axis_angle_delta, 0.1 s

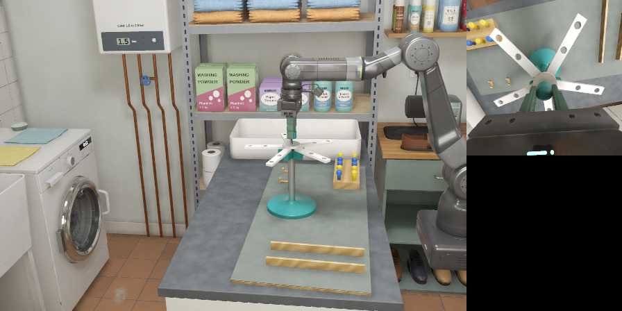R 608 -32 281, 0 0 -100, 15 99 0, 31. Base. Camera 544 1570 819, 15 -92 -36, -99 -14 -4

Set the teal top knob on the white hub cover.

position: 0.0 0.0 -0.2; gripper: 0.0
base: 0.0 0.0 0.0
